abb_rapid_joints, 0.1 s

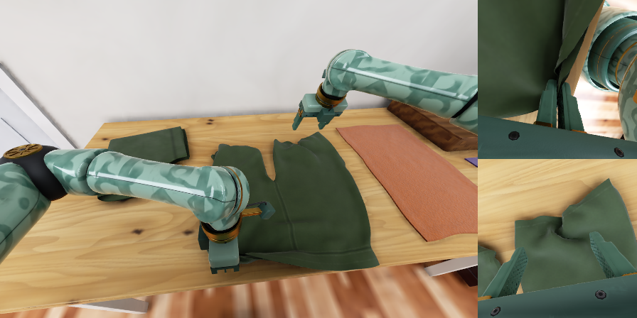R joints 110 46 -94 86 107 -89 69, 660 -285 905, 34 1 -94, -3 -100 -2, 80. L joints 94 14 -93 122 122 -105 50, 315 6 812, -19 -1 -98, -98 1 19, 4. Torso joints 202. Base. Head -6 46. Camera 209 -9 1235, 69 -7 -72, -10 -100 0
T_ROB_R: MoveAbsJ [110.1,46.2,-93.9,85.8,107.0,-88.8,69.2], vmax, fine, tool0;
T_ROB_R: g_MoveTo 79.5;
T_ROB_L: MoveAbsJ [94.4,14.4,-93.3,122.0,121.9,-104.8,50.1], vmax, fine, tool0;
T_ROB_L: g_MoveTo 4.4;
Set_torso [201.6];
Set_base [0.0,0.0,0.0];
Set_head [-5.7,45.8];

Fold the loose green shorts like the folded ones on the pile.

T_ROB_R: MoveAbsJ [110.2,46.3,-93.9,86.1,106.9,-88.8,69.3], vmax, fine, tool0;
T_ROB_L: MoveAbsJ [94.5,13.1,-93.6,122.3,121.6,-104.2,51.6], vmax, fine, tool0;
T_ROB_L: g_MoveTo 0.0;
Set_base [7.4,4.8,0.0];
